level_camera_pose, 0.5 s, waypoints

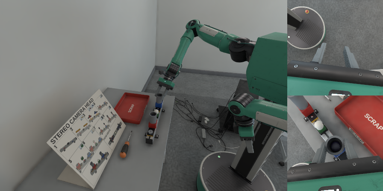R 104 600 933, -45 77 -46, -71 0 70, 44. L 454 559 474, 37 91 -19, -44 0 -90, 45. Base. Camera 744, 0 54 84, 100 1 0
R526650483455577454429500570044 L613640368537591481456500410045 B500500500

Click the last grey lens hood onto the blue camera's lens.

R526653483456577454428500570034
